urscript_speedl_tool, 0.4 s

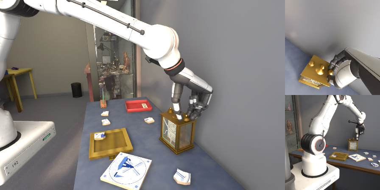R 163 240 514, -2 100 1, 93 1 36, 24, tips 21 44 176, 34 89 178, 9 90 178, -14 58 88, -31 56 79. Base. Camera 398, 0 30 96, 100 1 0

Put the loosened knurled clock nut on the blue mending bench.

speedl(in_tool([0.001, 0.002, 0.001, -0.01, 0.01, 0.82]), a=5)
rq_move(208)
set_thumb([0.000, 0.000, 0.000])
set_index([0.000, 0.002, 0.000])
set_middle([0.000, 0.000, 0.000])
set_ring([0.000, -0.001, 0.006])
set_little([0.000, 0.001, 0.004])
set_base([0.000, 0.000, 0.000])
